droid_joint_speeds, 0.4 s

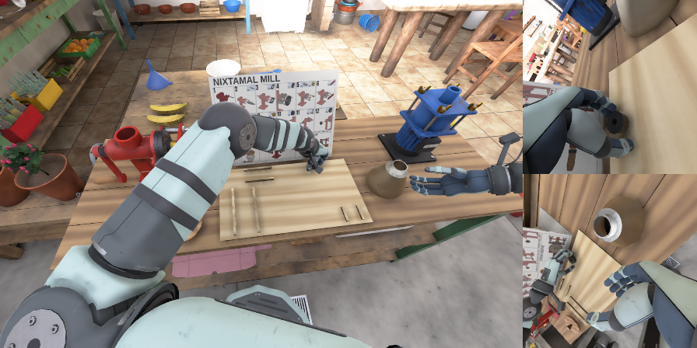R joints 133 59 15 81 -1 -67 58, 495 -302 190, 0 100 0, 19 0 -98, 44, tips 12 11 105, 18 68 105, 3 68 105, -10 68 102. L joints 108 -16 20 63 2 -10 -24, 604 -62 25, 1 1 -100, -77 64 0, 46, tips 12 -10 104, 20 -68 105, 6 -69 106, -8 -34 56. Torso joints 684. Base. Camera 112 27 609, 57 12 -81, 23 -97 1

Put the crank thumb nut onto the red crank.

[0.00, 0.00, 0.00, 0.00, 0.00, 0.00, 0.00, 0.45, 0.000, 0.000, 0.000, 0.000, 0.000, 0.000, 0.000, 0.000, 0.000, 0.000, 0.000, 0.000, 0.00, 0.00, 0.00, 0.00, 0.00, 0.00, 0.00, 0.57, -0.001, -0.013, 0.000, 0.000, 0.014, 0.000, -0.002, 0.018, 0.000, 0.000, 0.000, 0.000, 0.000, 0.000, 0.000, 0.000]
